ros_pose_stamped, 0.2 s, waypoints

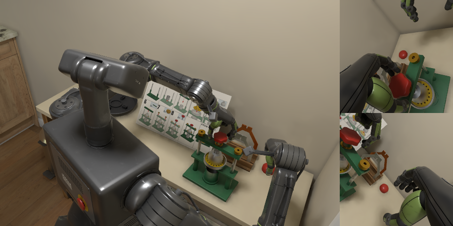R 498 -250 275, 21 5 -98, 80 56 20, 62, tips 15 8 124, 21 85 125, 4 85 125, -13 86 122, -28 88 109. L 485 -57 260, -1 0 -100, -85 52 1, 60, tips 15 -9 124, 24 -84 126, 7 -84 125, -10 -40 65, -22 -40 57. Base. Camera -222 -473 977, 56 55 -62, 73 -68 7
right_pose: {position: {x: 0.4980, y: -0.2504, z: 0.2750}, orientation: {x: 0.462, y: 0.880, z: 0.072, w: 0.081}}
right_gripper: {position: 0.0618}
right_thumb: {thumb_x: 0.0147, thumb_y: 0.0082, thumb_z: 0.1240}
right_index: {index_x: 0.0210, index_y: 0.0849, index_z: 0.1251}
right_middle: {middle_x: 0.0040, middle_y: 0.0850, middle_z: 0.1249}
right_ring: {ring_x: -0.0127, ring_y: 0.0859, ring_z: 0.1217}
right_little: {little_x: -0.0278, little_y: 0.0878, little_z: 0.1094}
left_pose: {position: {x: 0.4854, y: -0.0566, z: 0.2600}, orientation: {x: 0.488, y: -0.873, z: -0.002, w: 0.002}}
left_gripper: {position: 0.0601}
left_thumb: {thumb_x: 0.0149, thumb_y: -0.0092, thumb_z: 0.1245}
left_index: {index_x: 0.0243, index_y: -0.0843, index_z: 0.1256}
left_middle: {middle_x: 0.0067, middle_y: -0.0844, middle_z: 0.1255}
left_ring: {ring_x: -0.0101, ring_y: -0.0402, ring_z: 0.0647}
left_little: {little_x: -0.0220, little_y: -0.0400, little_z: 0.0574}
base: {forward: 0.0000, left: 0.0000, turn_left: 0.000}

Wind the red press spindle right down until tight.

right_pose: {position: {x: 0.4979, y: -0.2503, z: 0.2751}, orientation: {x: 0.462, y: 0.881, z: 0.071, w: 0.080}}
right_gripper: {position: 0.0619}
right_thumb: {thumb_x: 0.0148, thumb_y: 0.0078, thumb_z: 0.1239}
right_index: {index_x: 0.0210, index_y: 0.0852, index_z: 0.1250}
right_ring: {ring_x: -0.0127, ring_y: 0.0853, ring_z: 0.1217}
left_pose: {position: {x: 0.4855, y: -0.0581, z: 0.2608}, orientation: {x: 0.808, y: -0.589, z: -0.003, w: 0.002}}
left_gripper: {position: 0.0602}
left_thumb: {thumb_x: 0.0148, thumb_y: -0.0089, thumb_z: 0.1245}
left_index: {index_x: 0.0243, index_y: -0.0849, index_z: 0.1256}
left_middle: {middle_x: 0.0066, middle_y: -0.0851, middle_z: 0.1255}
left_ring: {ring_x: -0.0101, ring_y: -0.0402, ring_z: 0.0658}
left_little: {little_x: -0.0210, little_y: -0.0400, little_z: 0.0591}
base: {forward: -0.0001, left: 0.0003, turn_left: 0.000}
